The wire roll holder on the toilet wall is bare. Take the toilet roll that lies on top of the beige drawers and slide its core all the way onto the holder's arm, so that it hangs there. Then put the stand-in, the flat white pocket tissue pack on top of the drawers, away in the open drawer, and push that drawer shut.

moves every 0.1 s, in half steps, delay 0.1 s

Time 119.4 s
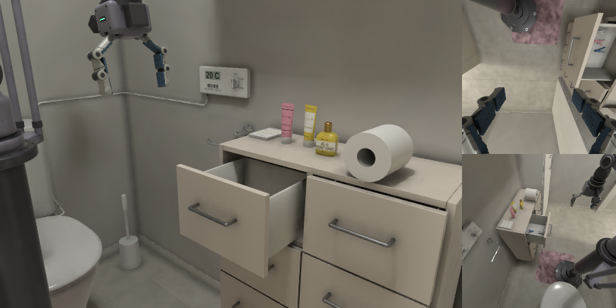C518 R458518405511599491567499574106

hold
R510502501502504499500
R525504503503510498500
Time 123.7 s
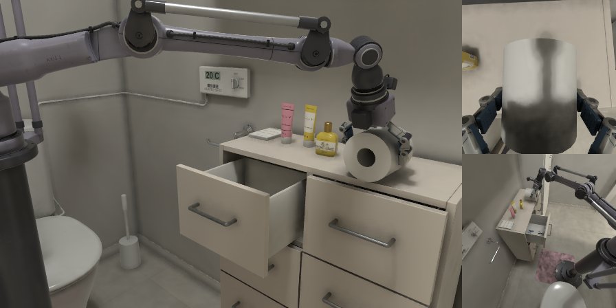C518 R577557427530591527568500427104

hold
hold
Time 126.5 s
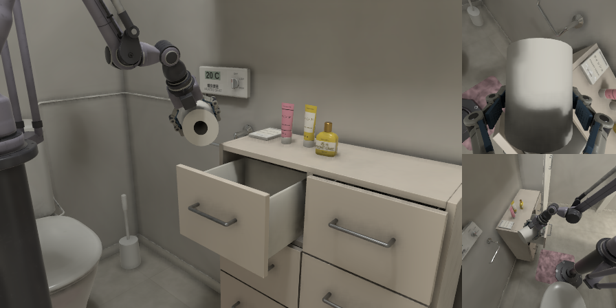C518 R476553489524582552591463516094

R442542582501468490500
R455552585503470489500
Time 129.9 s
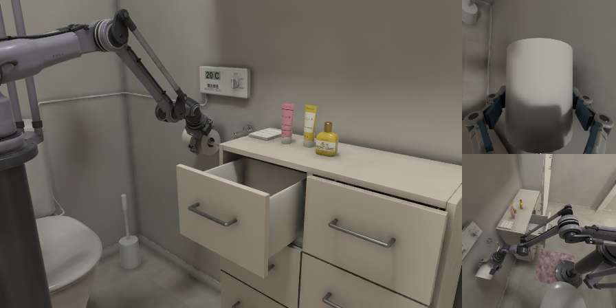C518 R474588572511569572551434555094

R539498465
R541498464
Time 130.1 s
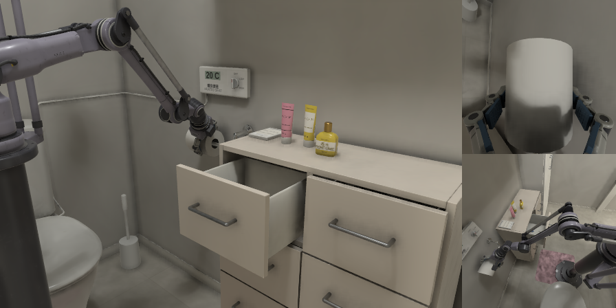C518 R479588568511569572551434555094

R543500463
R541500464
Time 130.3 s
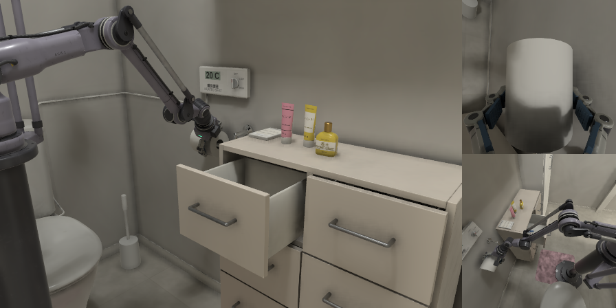C518 R484588564511569572551434555094

R539500465
R538500466
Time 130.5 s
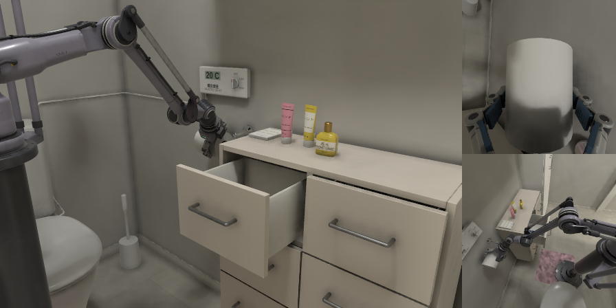C518 R487588561511569572551434555094

R530506473
R523512479
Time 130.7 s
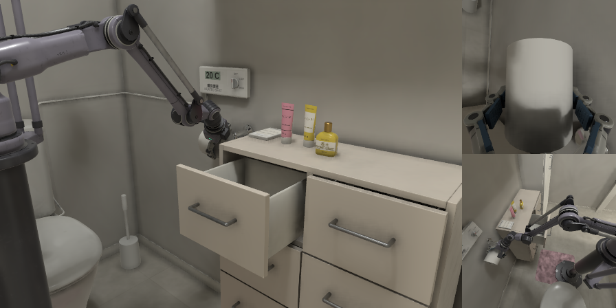C518 R492588556511569572551434555094

R513516487
R506518494
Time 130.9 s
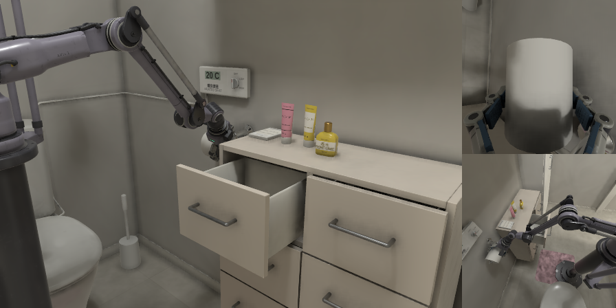C518 R494589554511569572551434555094

R500514500
hold
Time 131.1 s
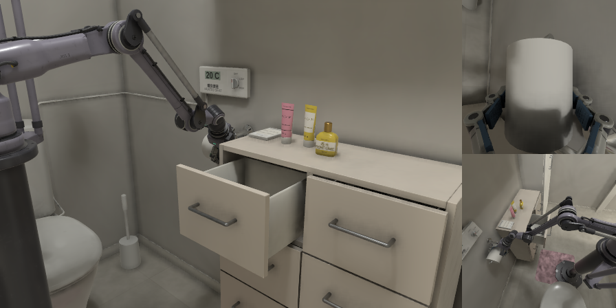C518 R494591554511569572551434555094

hold
R500500500500500500512
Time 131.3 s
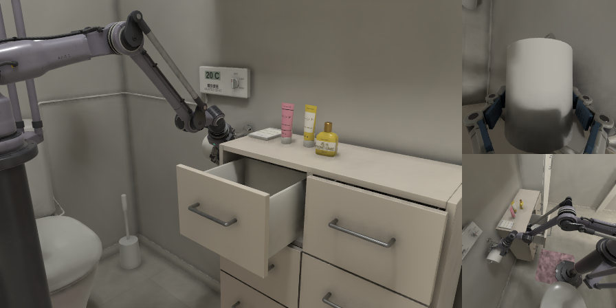C518 R494592554511569572551434555094

hold
hold
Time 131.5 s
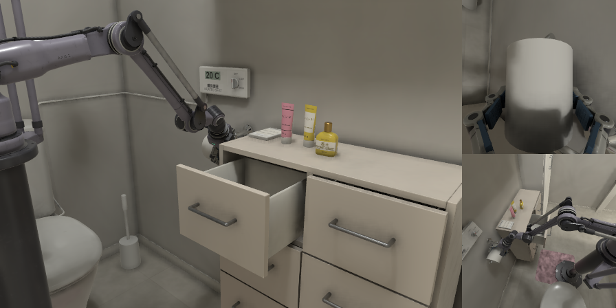C518 R494592554511569572551434555098

hold
R499498498
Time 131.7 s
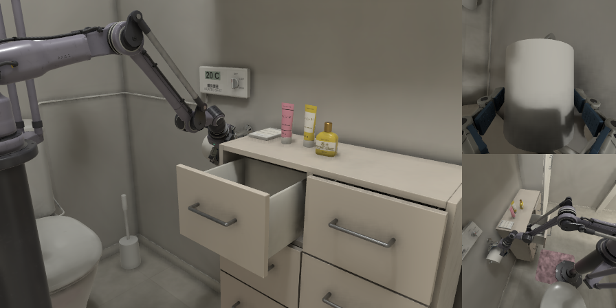C518 R494592554511569572551434555106

R497486483
R495470468
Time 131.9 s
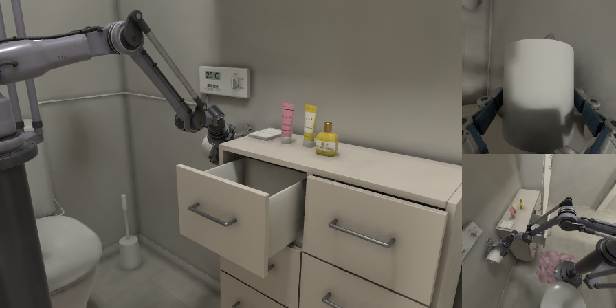C518 R494591554511569572551434555106

R496456454
R493452450
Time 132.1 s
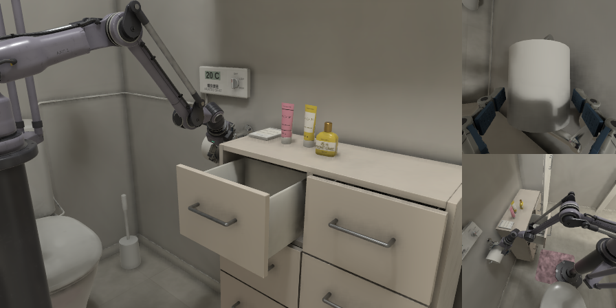C518 R493587549511569572551434555106

R497458453
R508464451
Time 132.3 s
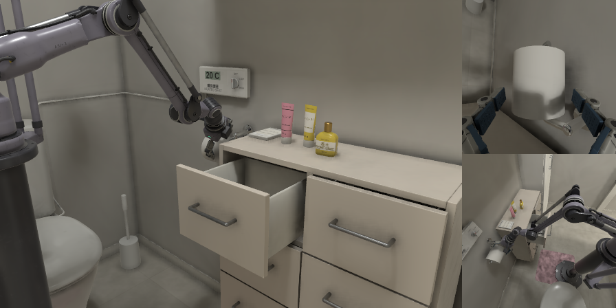C518 R491583546509568573551434555106

R516474457
R500500500500500500500
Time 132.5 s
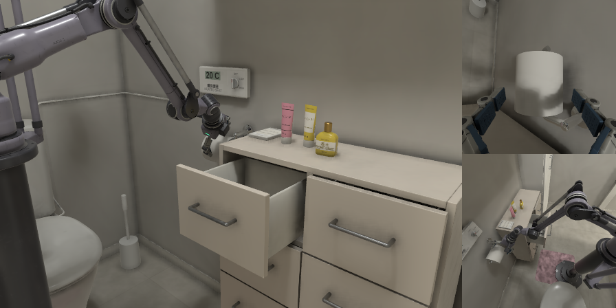C518 R489581545507568573551434555106

hold
R501502502
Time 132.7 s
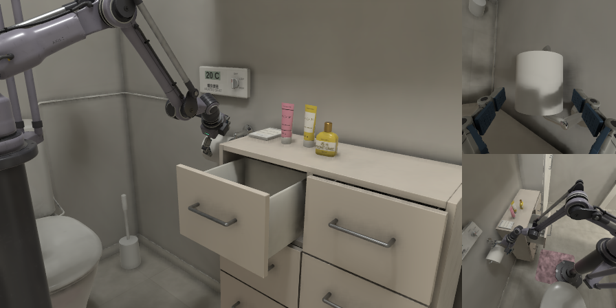C518 R489581545508568573551434556106

hold
R502500499
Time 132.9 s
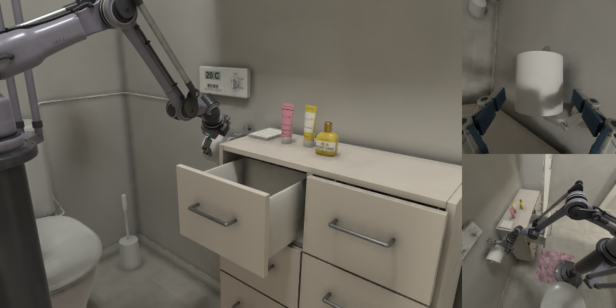C518 R489581545508568573551434556106

R498496501
R489476504
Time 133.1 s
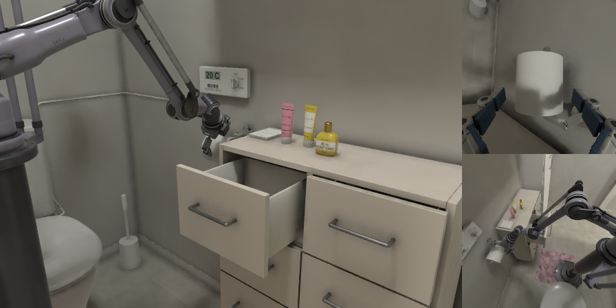C518 R489581545508568573551435556106

R479458508
R476454510
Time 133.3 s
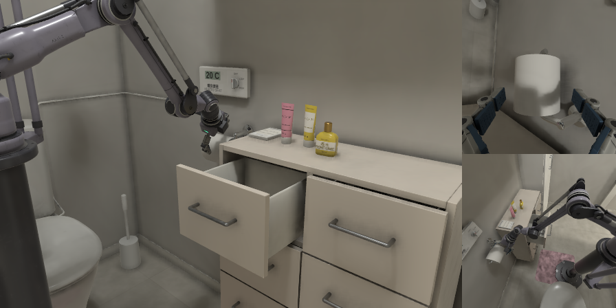C518 R488578545508568573551434555106

R482462509
R487478505
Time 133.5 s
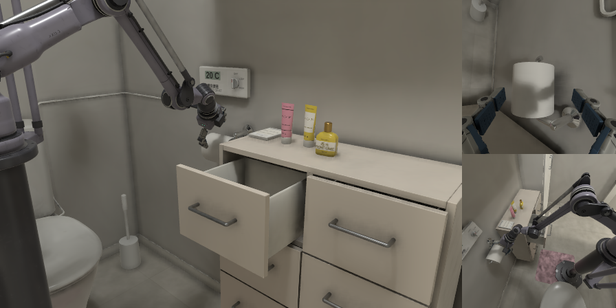C518 R485572546508568573551435556106

hold
hold
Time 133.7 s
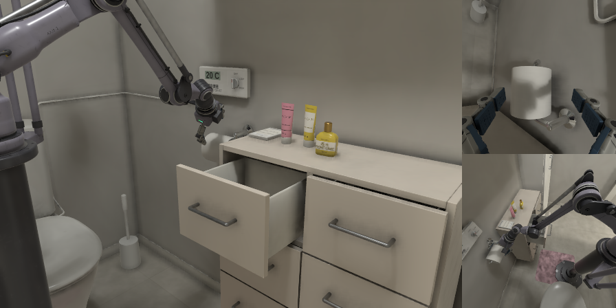C518 R484571547508568573551435556106

R502500499
R507496491499506505500
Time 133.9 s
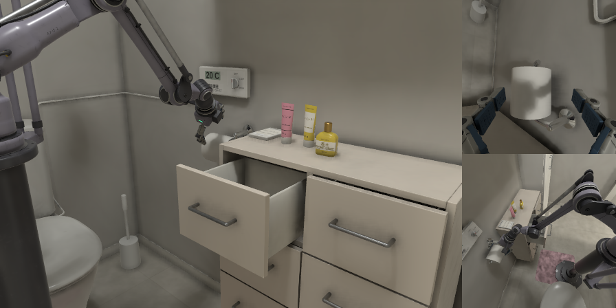C518 R484571547508568573551434555106

R513490483494514513500
R521486473491524520500
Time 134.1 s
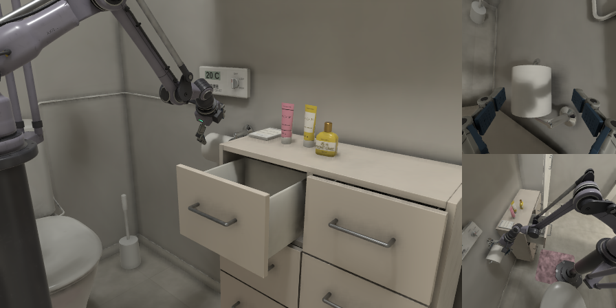C518 R485570546508569572555436554106

R528482465489532525500
R533476454487540529500
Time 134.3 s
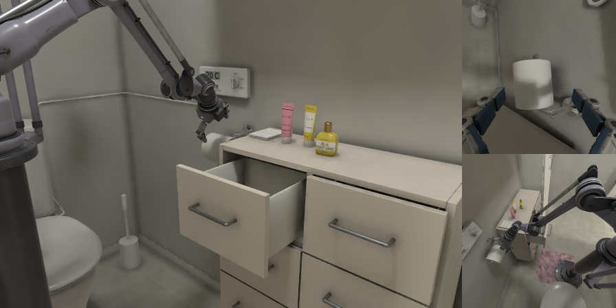C518 R488568543509572569565443551106

R537472450485546533497
R540472450485548533500
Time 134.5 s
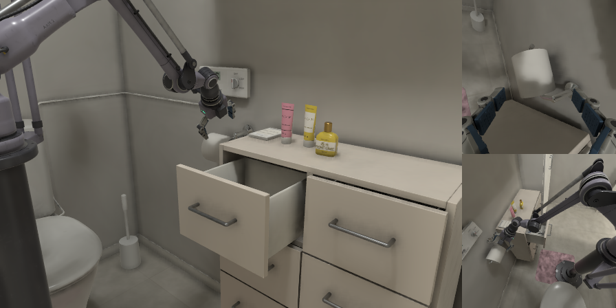C518 R491565537511576563578454542106

R543472451485550530496
R548474455486552527500
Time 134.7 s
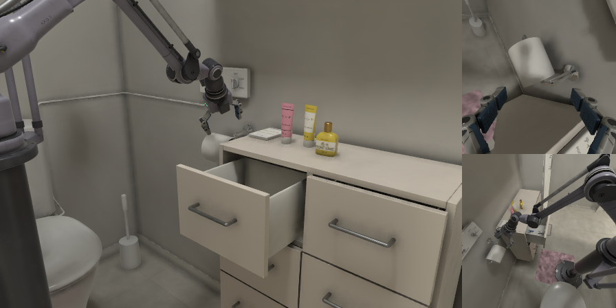C518 R496562532513581557589466529102

R551474460487554524500
R555472467487554524500
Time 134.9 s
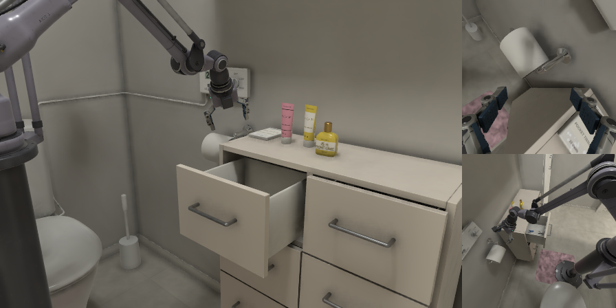C518 R499560528514584552595474516101

R557472470488556523500
R562472475487556522500
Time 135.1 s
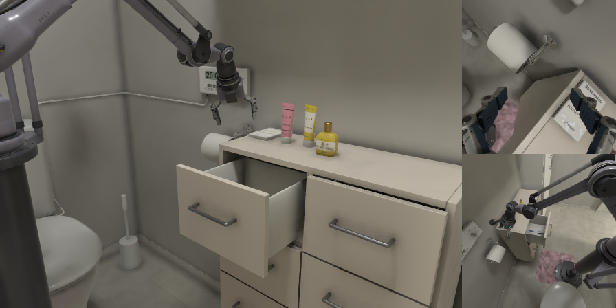C518 R507556524517589542599485493101

R564472478488556519497
R568474480489556516500
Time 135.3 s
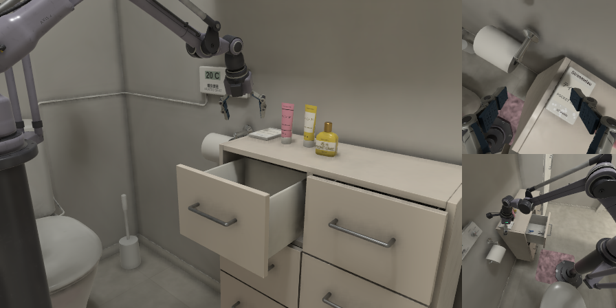C518 R512554521517591537597491478101

R564476482489554513500
R555478486492548510500
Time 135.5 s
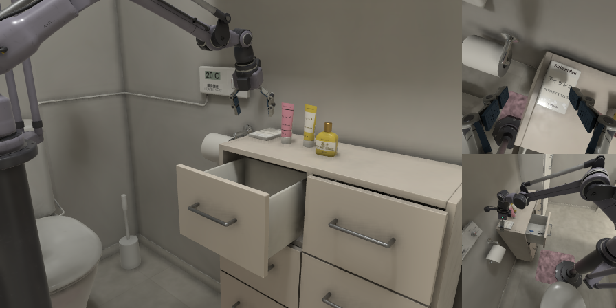C518 R521551519518595527588496454098

R542482489494538506500
R533488492495528503500
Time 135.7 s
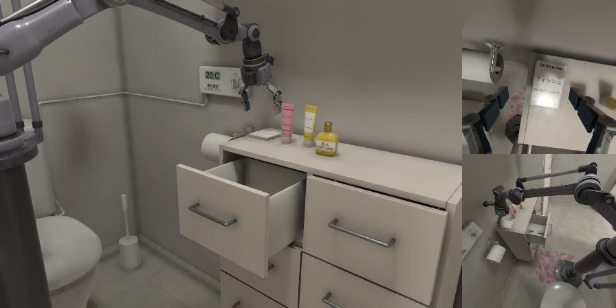C518 R525549518519596522582497442098

R522492494497518502500
R510496497498510501500
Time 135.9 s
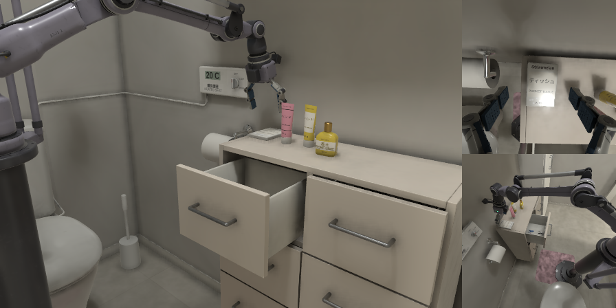C518 R529547516520596518575497434098

hold
hold
